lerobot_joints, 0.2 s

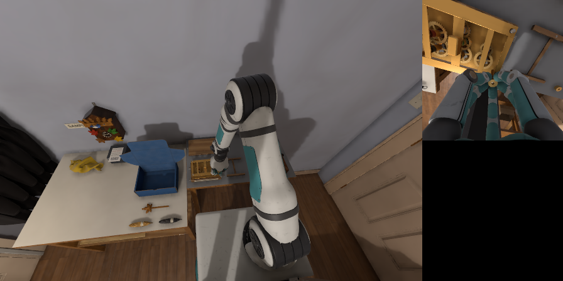R joints -12 41 124 0 16 138, 459 82 966, 0 0 -100, -59 -81 0, 17, tips 0 -16 147, 15 -4 147, 9 14 147, -9 13 146, -15 -6 146. Torso joints 889. Base. Camera 18 179 1829, 62 -7 -78, -11 -99 0
{"j1.pos": -11.6, "j2.pos": 40.8, "j3.pos": 123.6, "j4.pos": -0.1, "j5.pos": 15.6, "j6.pos": 137.6, "grip.pos": 10, "thumb_x.pos": 0.0, "thumb_y.pos": -16.0, "thumb_z.pos": 146.5, "index_x.pos": 15.4, "index_y.pos": -4.4, "index_z.pos": 146.8, "middle_x.pos": 9.3, "middle_y.pos": 13.8, "middle_z.pos": 146.7, "ring_x.pos": -9.4, "ring_y.pos": 13.3, "ring_z.pos": 145.9, "little_x.pos": -15.0, "little_y.pos": -5.5, "little_z.pos": 146.3, "t1.pos": 889.1, "forward.pos": 0.0, "left.pos": 0.0, "turn_left.pos": 0.0}

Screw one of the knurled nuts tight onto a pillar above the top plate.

{"j1.pos": -11.6, "j2.pos": 40.8, "j3.pos": 123.6, "j4.pos": -0.5, "j5.pos": 15.6, "j6.pos": 112.1, "grip.pos": 14, "thumb_x.pos": 0.0, "thumb_y.pos": -19.2, "thumb_z.pos": 146.9, "index_x.pos": 18.4, "index_y.pos": -6.4, "index_z.pos": 146.8, "middle_x.pos": 10.7, "middle_y.pos": 15.3, "middle_z.pos": 147.0, "ring_x.pos": -11.1, "ring_y.pos": 16.1, "ring_z.pos": 146.4, "little_x.pos": -17.9, "little_y.pos": -6.5, "little_z.pos": 146.5, "t1.pos": 889.2, "forward.pos": 0.0, "left.pos": -0.1, "turn_left.pos": 0.0}
